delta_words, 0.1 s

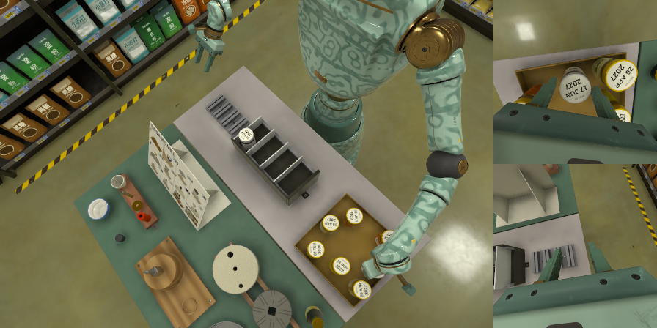R -302 957 741, -49 77 -42, -65 0 76, 50. L 276 1072 -7, 5 99 -14, -94 0 -35, 66. Base. Camera 1173, -13 94 32, 99 13 0

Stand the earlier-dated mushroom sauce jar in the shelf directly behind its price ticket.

R right 0 L down 7 tipaway 0 B500500500
